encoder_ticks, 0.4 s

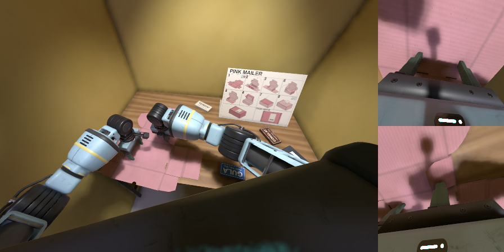R joints 74 -1 -66 61 41 -91 81, 549 1 44, 13 -6 -99, -47 -88 -1, 0. L joints 64 21 -53 76 46 -94 -77, 533 170 15, 0 1 -100, -89 46 0, 85. Torso joints 471. Base. Camera 143 -18 607, 63 -16 -76, -24 -97 0
2893,2040,1302,2744,2518,1015,2971,0,2777,2286,1442,2909,2575,979,1166,85,471,0,0,2048

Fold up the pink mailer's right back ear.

2874,2098,1284,2983,2484,891,3091,0,2772,2285,1439,2901,2571,991,1162,85,470,0,0,2048
